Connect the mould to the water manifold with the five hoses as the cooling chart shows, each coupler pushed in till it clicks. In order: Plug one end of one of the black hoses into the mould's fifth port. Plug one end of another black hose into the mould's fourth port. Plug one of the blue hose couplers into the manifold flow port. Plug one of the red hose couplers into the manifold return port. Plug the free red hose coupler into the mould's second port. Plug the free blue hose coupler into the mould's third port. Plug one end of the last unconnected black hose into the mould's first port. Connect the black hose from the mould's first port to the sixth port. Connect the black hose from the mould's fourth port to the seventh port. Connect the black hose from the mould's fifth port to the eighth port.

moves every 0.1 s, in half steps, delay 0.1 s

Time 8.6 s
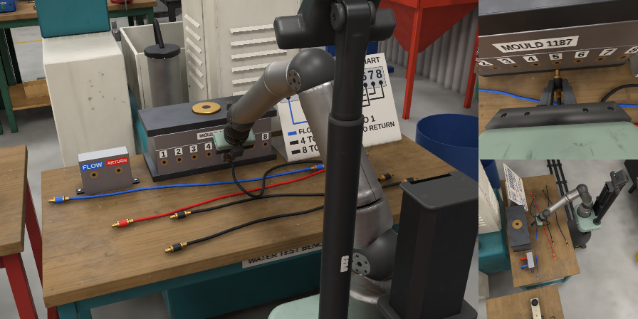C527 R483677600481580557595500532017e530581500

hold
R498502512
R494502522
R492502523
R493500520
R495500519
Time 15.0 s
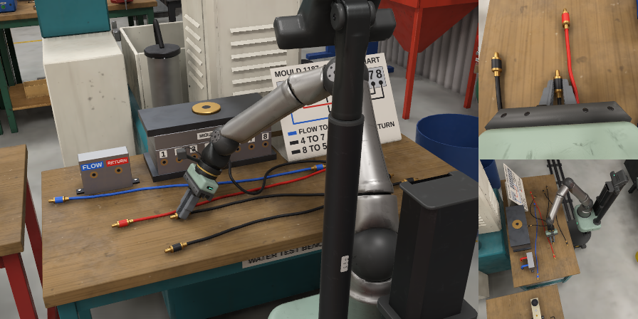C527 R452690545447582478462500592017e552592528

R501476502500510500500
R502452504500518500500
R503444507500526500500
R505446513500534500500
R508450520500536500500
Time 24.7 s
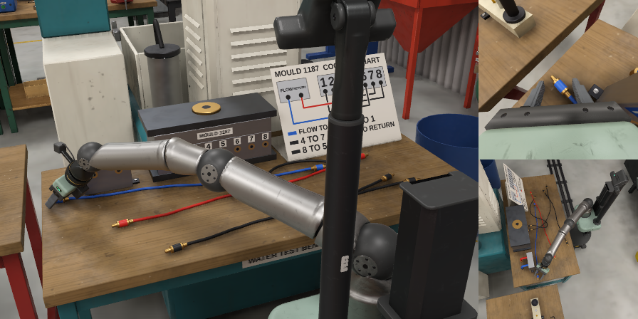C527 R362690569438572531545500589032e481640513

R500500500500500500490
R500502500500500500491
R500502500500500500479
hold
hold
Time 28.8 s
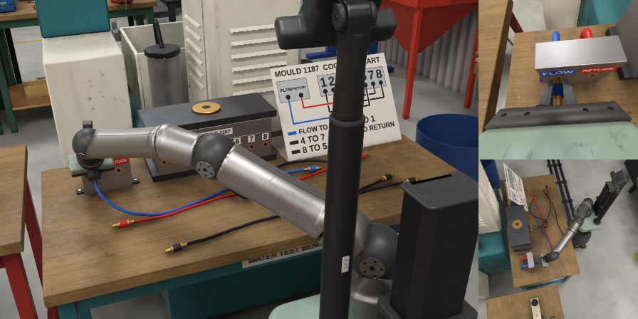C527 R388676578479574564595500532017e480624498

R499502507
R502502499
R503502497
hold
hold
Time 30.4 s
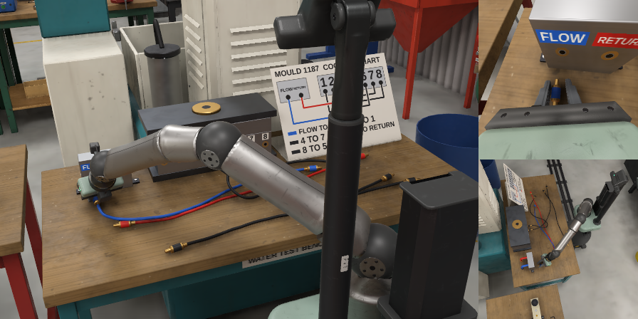C527 R390690571465572559586501551029e483615493

R501500497499500498500
R506498489491500493500
R513498479483500490500
R511496485486500493500
R504498490e508496514
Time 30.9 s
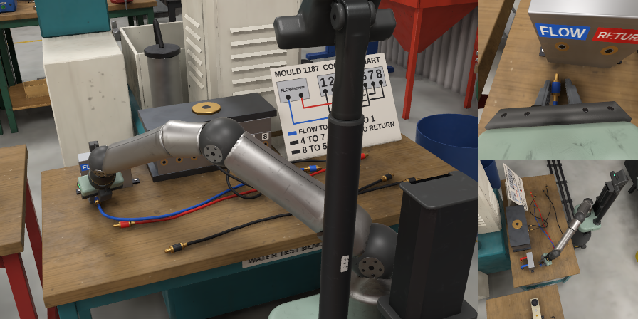C527 R391689568469579553586500551029e485614496

R501500497497500499500e506498508
R502500499e502500504
hold
hold
hold
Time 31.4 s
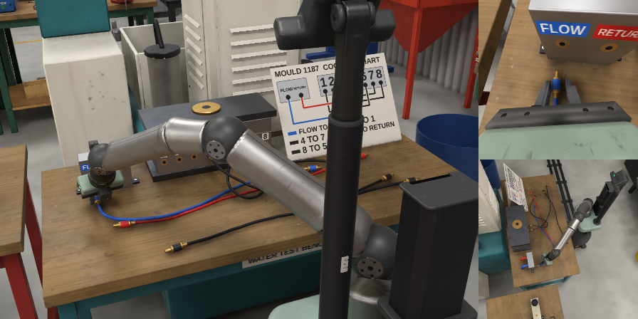C527 R392689567469580552586500551029e486614497

hold
hold
R499504498499506498500
R498506494499514498500
R497506493497516499500
R498502494497514499500
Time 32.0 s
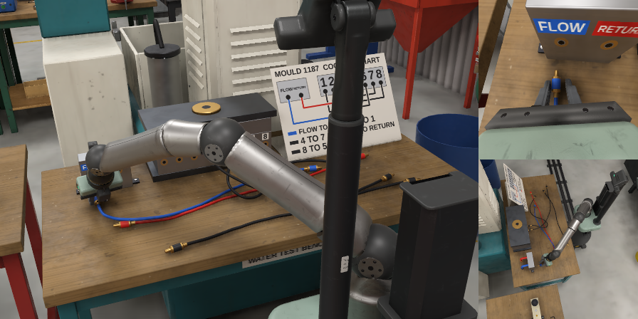C527 R391690566473580553589500545029e484616496

R499502498500510500500
hold
R500500500500500500500
R501500502500500500471
hold
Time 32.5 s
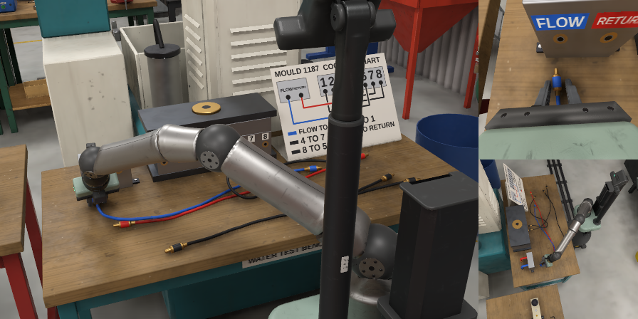C527 R391691566477581554592500540028e483618495

hold
hold
R500494500
R499470503500504500500
R500446506500508500500
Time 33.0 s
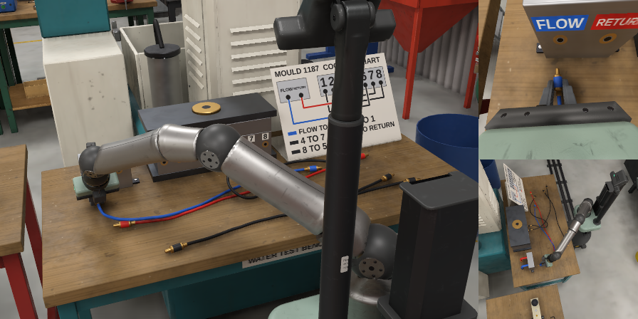C527 R391688566477581555592500538017e483617495

R502442510499510498500
R502452514499512498500
R499472513
R499488507
hold
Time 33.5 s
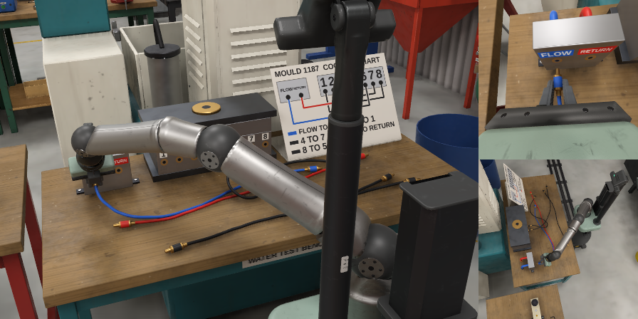C527 R391677569482581556595500532017e483618497

R501500502
hold
hold
hold
R497500510
R496502521501502502500
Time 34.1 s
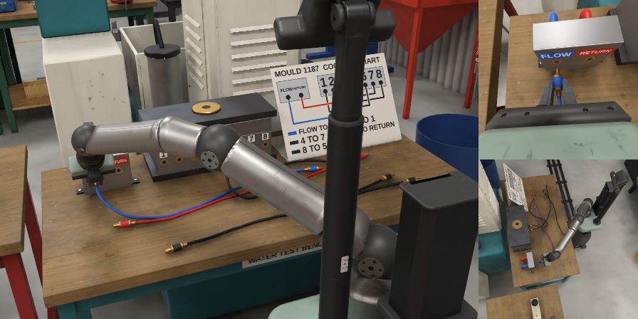C527 R391677569482581556595500532017e482619497

R494502526
R493498520
R496500510
hold
hold
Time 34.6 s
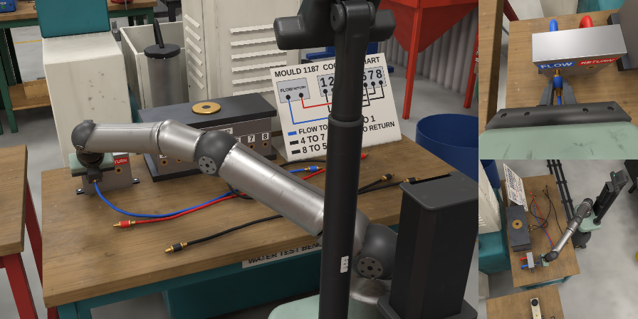C527 R390677574481581556595500531017e481623500

R496500512
R494500522
R493500525
R494500526
R493500525
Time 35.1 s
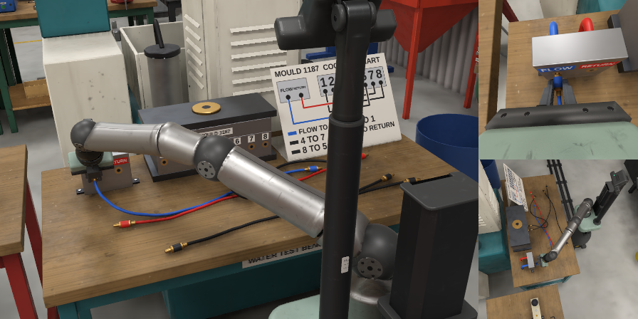C527 R389677576482582555595500531017e480629503

hold
R497500510
R500500504
R501500502
hold
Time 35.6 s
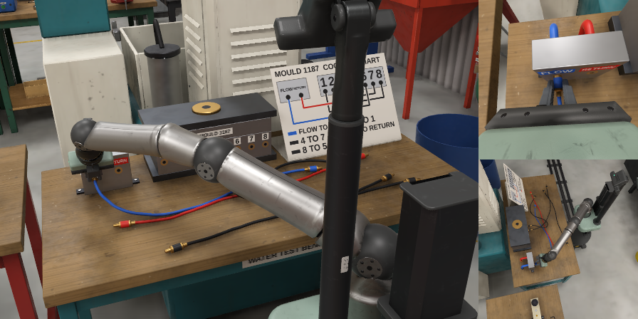C527 R389677577481581555595500531017e480627503

hold
R502498499
R503498497
hold
hold
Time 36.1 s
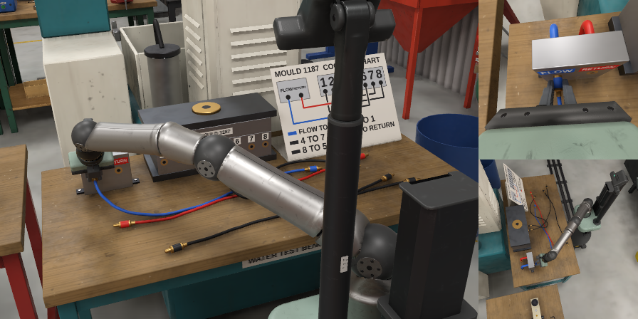C527 R389677577481581556595501531017e481626502

R503498497499500498514
R503498497499500498512
hold
hold
R499498498
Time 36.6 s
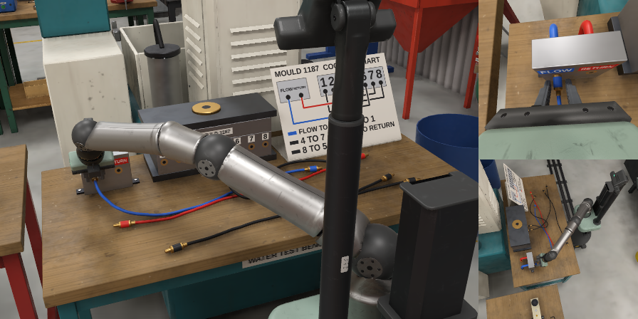C527 R389677576481581556595500532029e481626502

R503480490500496500500
R506462482500490500500
R512458476500480500500
R516472470500470500500
R520484466500466500500
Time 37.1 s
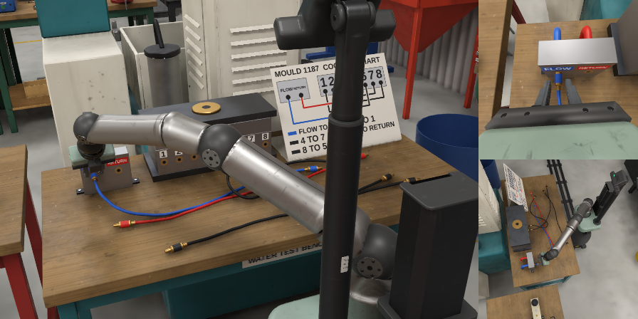C527 R391670572475581553591500542029e487613499

R524492464500464500500
R526498463498464501500
R528500463497464499500
R527506465499464498500
R528508467500464500500
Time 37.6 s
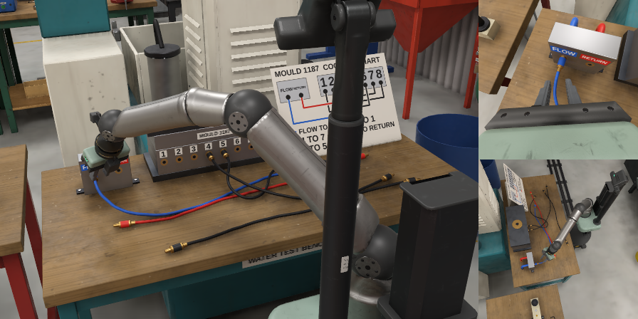C527 R398669562459581541571500571029e502597499

R528508467498464501500
R528508467497464499500
R528510467499464498500
R529512466500464500500
R529512466500464500500
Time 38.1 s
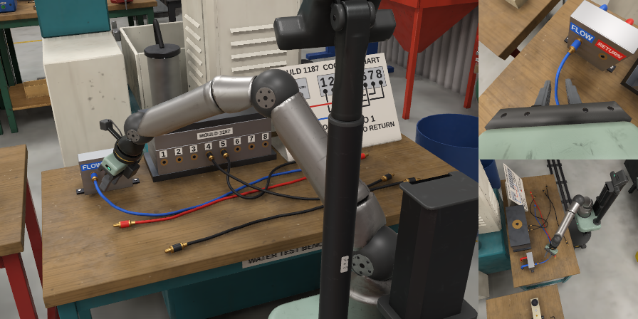C527 R406671552447581525542500591029e516590506

R528514469499464498500
R528514469497464499500
R528514469497464499500
R528514469499464498500
R526518470500464500500
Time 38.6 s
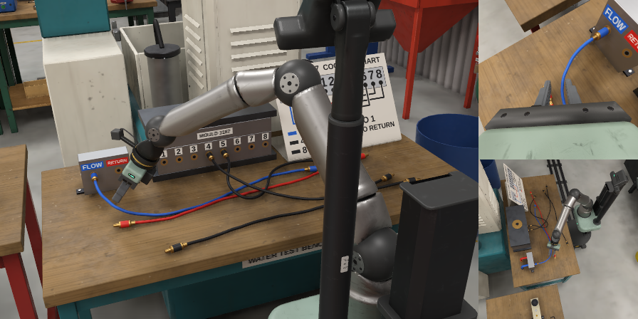C527 R414675543443582505509500600029e527590516

R525518472500466500500
R524516473499468498500
R514512481497478499500
R506506493498492501500
R501502497500498500500
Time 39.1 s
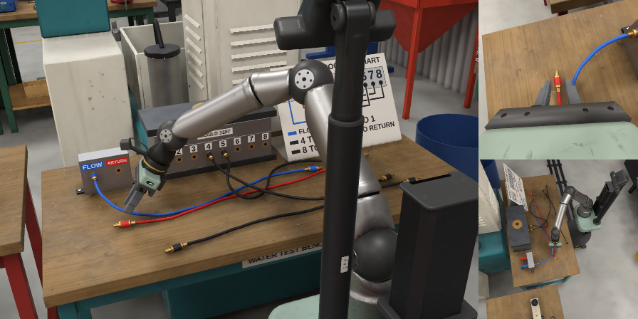C527 R419679537443582490482500598029e533594524

hold
hold
hold
hold
R490522497500500500497
R481542497500498500500
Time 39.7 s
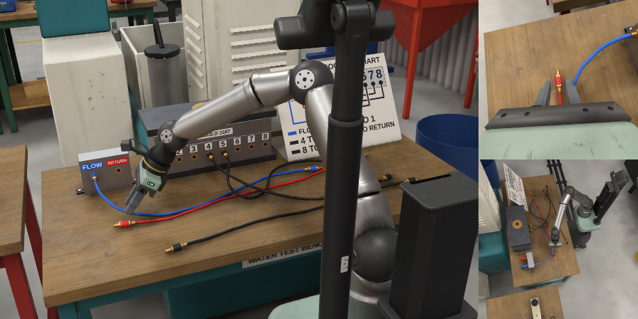C527 R419681536444582490482500598028e532595524

R484552498
R493548499
R500530500
R500510500
hold
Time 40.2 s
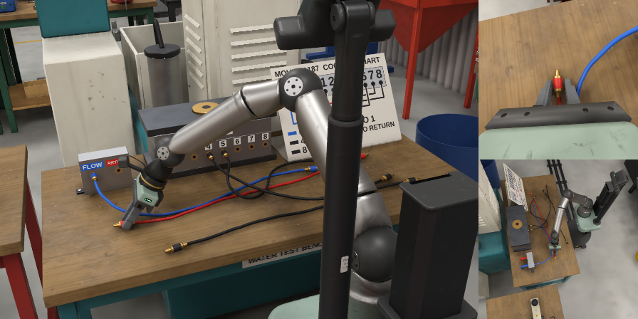C527 R416691536444582489481500598026e528599527

R500500500500500500474
hold
hold
hold
R500496500
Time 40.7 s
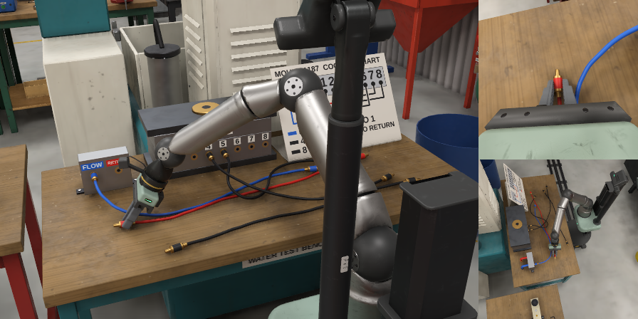C527 R417691536444582489481500598017e528599527

R500482504500508500500
R497466510500516500500
R495464515500524500500
R495472524500532500500
R494478526500536500500
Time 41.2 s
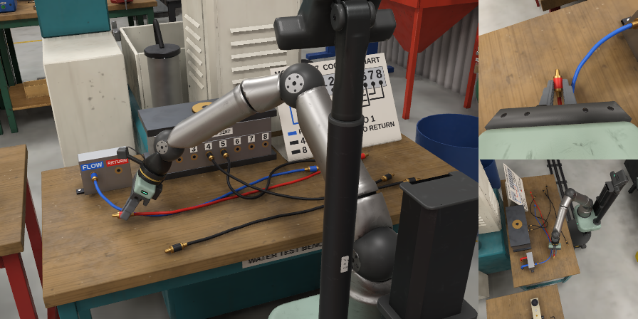C527 R416683540443582501502500600017e527593519

R494482528500536500500
R493484531500536500500
R492486534500536500500
R492488534502536499500
R492490534502536499500
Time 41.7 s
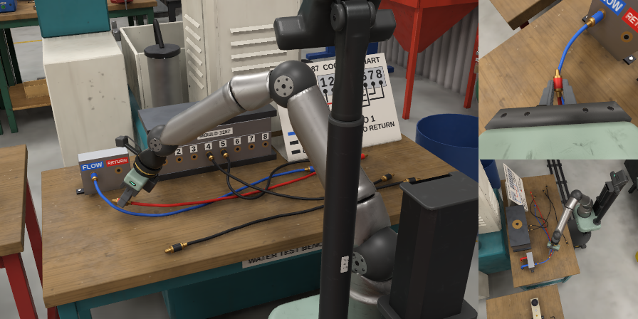C527 R414679549446582519533500594017e519589507

R492492534500538500500
R493492535500538500500
R493492535502536499500
R493496535502536499500
R492496534500536500500
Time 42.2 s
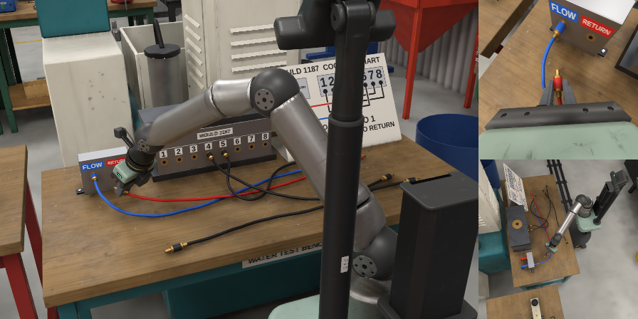C527 R412677558456582536564500577017e509591497

R492496534500536500500
R493498535502536499500
R491498536502536499500
R490498534500536500500
R492500534500536500500
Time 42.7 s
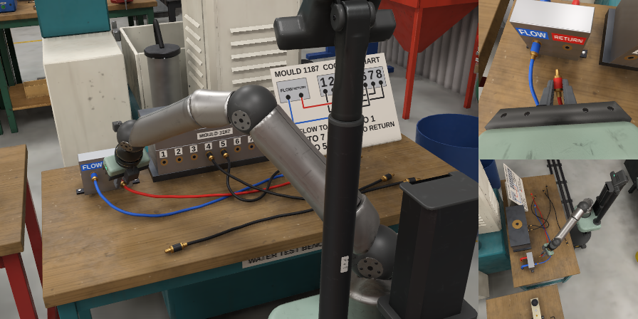C527 R410676568471582549586500550017e498598492

R492502534500532500500
R493504531500528500500
R496504521500518500500
R496502510
hold
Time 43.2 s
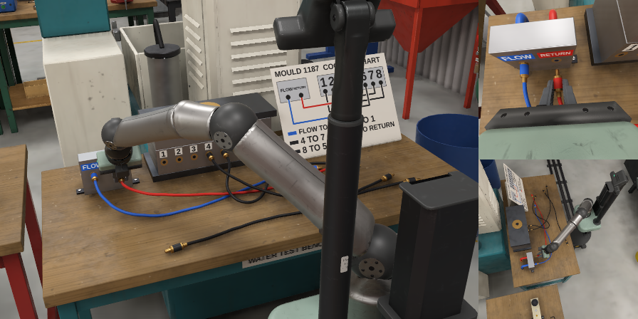C527 R408677575482582554595500531017e491606493

hold
hold
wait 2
R496502512
R493502525503500501500
R491502525
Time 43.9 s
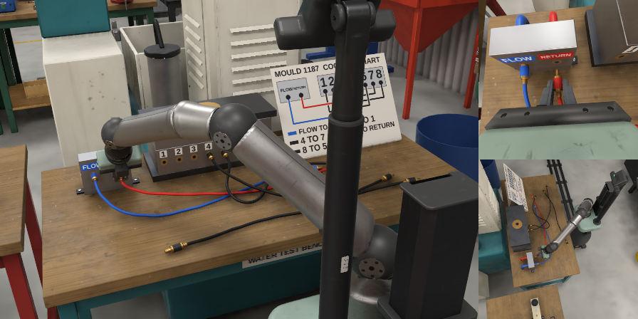C527 R407677577482582554595500532017e490607495

R493498520
R493500520
R492500523
R493500525
R491500525
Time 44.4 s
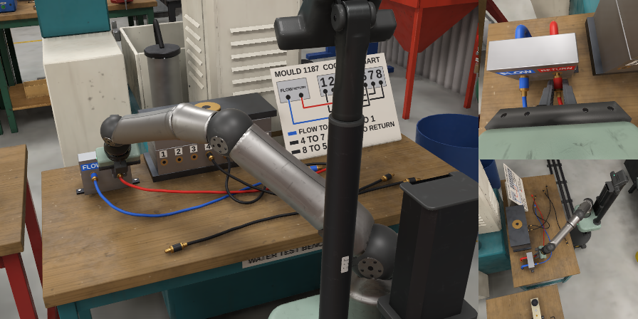C527 R406677582482582554595500532017e488611499

R492500523
hold
R498500505
R501500497
R502500495
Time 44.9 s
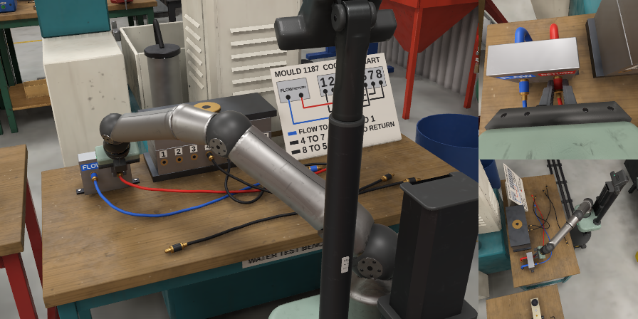C527 R405677583482582554595500532017e488611499

hold
hold
R502500495497502499515
R502500495497502499512
R501500497500500500500
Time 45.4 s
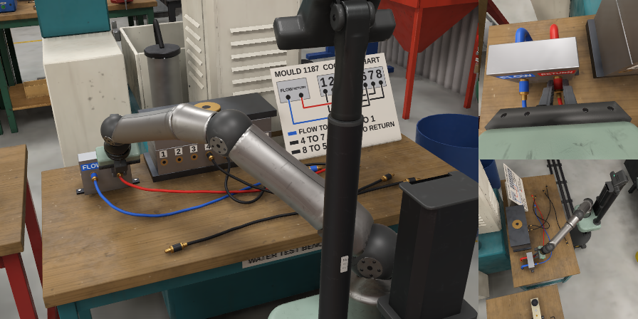C527 R406677582482582554595500531032e489611499

hold
R504496498
R516472491500504500500
R535448486500508500500
R568452492500516500500
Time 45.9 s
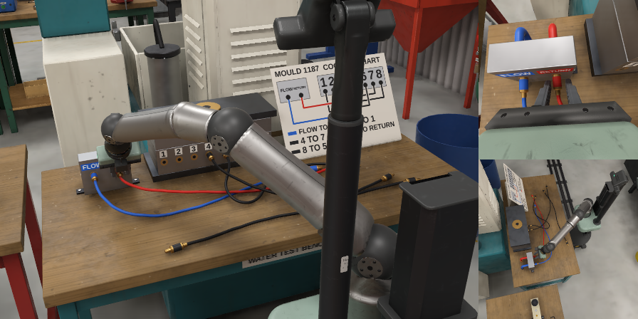C527 R409671580483582555596500529029e492606496

R596472502500524500500
R608486510499526498500
R611492513499526498500
R612496519500526500500
R612498521500526500500
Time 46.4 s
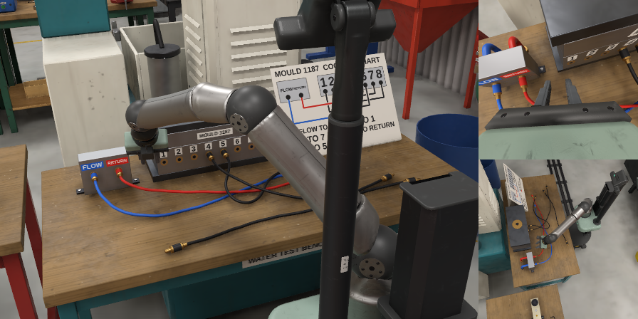C527 R435667582495582558600500508029e503592489

R611500522499526498500
R609500522499526498500
R609500524500526500500
R609502524500526500500
R609504524499526498500
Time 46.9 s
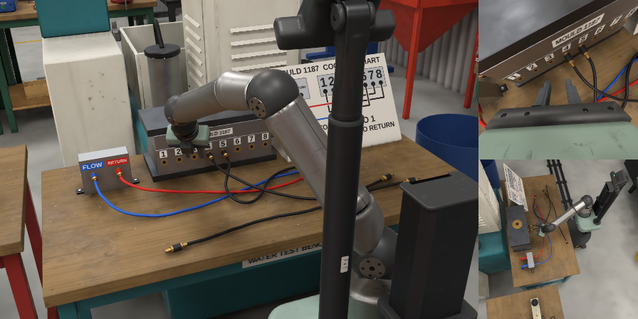C527 R466667589509582557599501483029e513585488

R610504526499526498500
R610504526500526500500
R608504525500526500500
R608506525499526498500
R606506526500526500500
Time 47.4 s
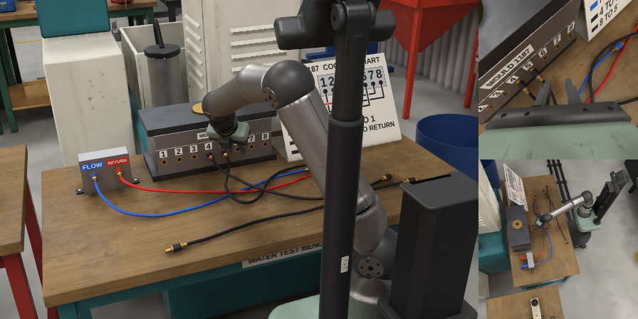C527 R497668596523582553591500460029e519583490

R608506527500526500500
R608506527500526500500
R606510528500526500500
R606510528500526500500
R606510526499524498500
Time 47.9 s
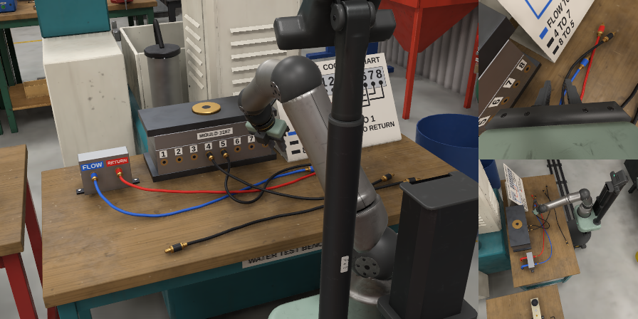C527 R530671604536582544577501436029e522583497

R606512526499524498500
R606514528500526500500
R606516526500526500500
R603518525500524500500
R598522522500524500500
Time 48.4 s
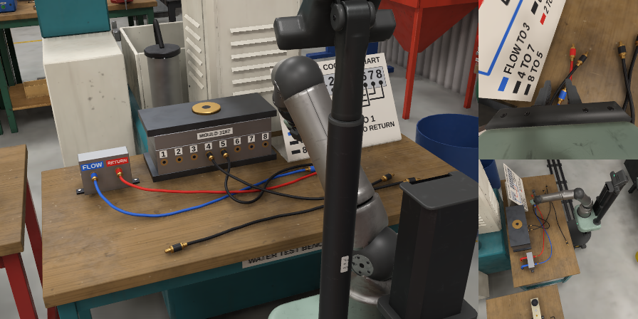C527 R557674610545582535561500421029e525588510

R584522520500520500500
R564520515500516500500
R538512508
R514504503502504499500
hold
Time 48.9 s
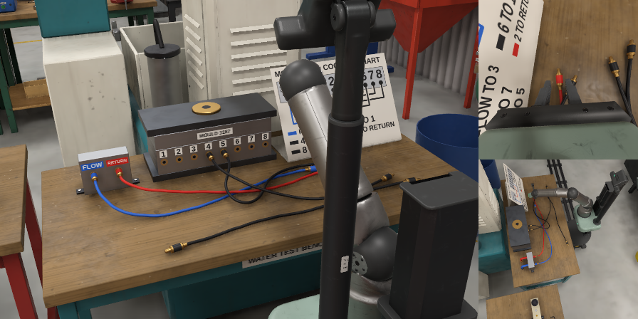C527 R575679614550582528549500413029e528592518

R500502500
hold
hold
hold
R510520504500498500493
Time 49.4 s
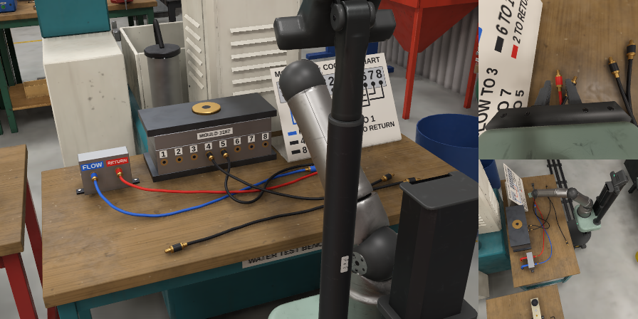C527 R575679614550582528548500412029e527592518

R518542508
R516552507
R507548501
R501528502500498500500
R498510501
